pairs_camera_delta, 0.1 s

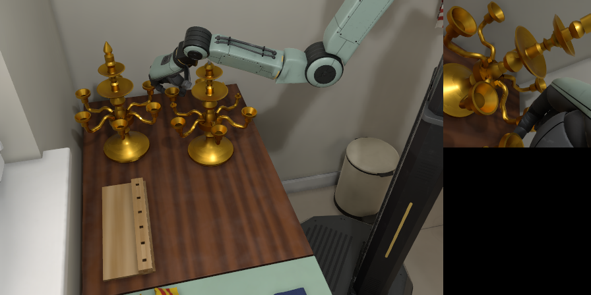R -159 -179 1355, 12 44 89, -96 -19 22, 28, tips 20 23 148, 20 85 150, 8 55 76, -13 52 67. Base. Camera 1009, 0 -74 -68

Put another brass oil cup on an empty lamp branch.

position x=+1 y=+1 z=-1 rotation rx=-0.1 ry=+0.0 rz=-0.2 grip=-15 thumb thumb_x=+1 thumb_y=+8 thumb_z=-1 index index_x=+1 index_y=-7 index_z=-1 middle middle_x=+0 middle_y=+0 middle_z=+0 ring ring_x=+0 ring_y=-1 ring_z=+1 | base forward=+0 left=+0 turn_left=+0.0
